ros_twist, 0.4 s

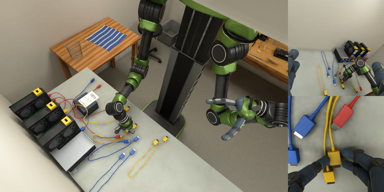R 494 -14 883, -9 -1 -100, 6 -100 0, 20, tips 0 -19 144, 12 18 145, -12 17 146. L 368 352 1346, 81 -50 -29, -40 -85 34, 126, tips 0 75 145, 12 -74 147, -12 -74 147. Base. Camera 810 293 1934, -46 -31 -83, -64 76 7

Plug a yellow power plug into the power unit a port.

right_twist: {linear: {x: 0.001, y: -0.006, z: -0.014}, angular: {x: 0.00, y: 0.00, z: 0.00}}
right_gripper: {position: 0.022}
right_thumb: {thumb_x: 0.000, thumb_y: -0.005, thumb_z: 0.002}
right_index: {index_x: 0.000, index_y: -0.009, index_z: 0.001}
right_middle: {middle_x: 0.000, middle_y: -0.011, middle_z: 0.001}
left_twist: {linear: {x: -0.001, y: 0.000, z: 0.000}, angular: {x: 0.00, y: 0.00, z: 0.00}}
left_gripper: {position: 0.126}
left_thumb: {thumb_x: 0.000, thumb_y: 0.000, thumb_z: 0.000}
left_index: {index_x: 0.000, index_y: 0.000, index_z: 0.000}
left_middle: {middle_x: 0.000, middle_y: 0.000, middle_z: 0.000}
cmd_vel: {linear: {x: 0.000, y: 0.000}, angular: {z: 0.000}}
